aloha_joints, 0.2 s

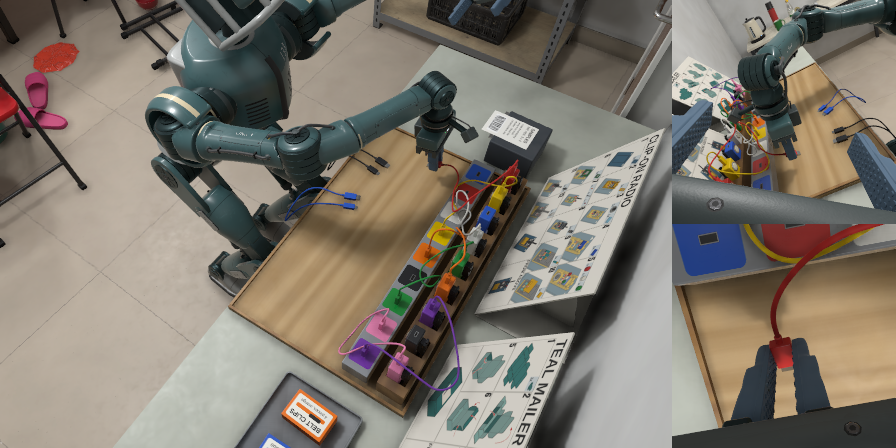R joints 106 -3 -93 59 -82 91 59, 532 63 70, 15 0 -99, 5 -100 0, 15. L joints 110 58 -86 61 -11 96 -105, 477 287 305, -7 -98 -19, -77 18 -61, 110. Torso joints 204. Base. Camera 774 -768 1081, -29 47 -84, 85 52 0
[1.925, 1.019, -1.495, 1.060, -0.187, 1.680, -1.835, 1.00, 1.852, -0.049, -1.620, 1.037, -1.424, 1.587, 1.037, 0.13, 0.204, 0.000, 0.000, 0.000]

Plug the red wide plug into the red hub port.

[1.926, 1.019, -1.495, 1.060, -0.187, 1.679, -1.835, 1.00, 1.906, 0.052, -1.684, 1.290, -1.606, 1.429, 1.208, 0.00, 0.204, 0.000, 0.000, 0.000]
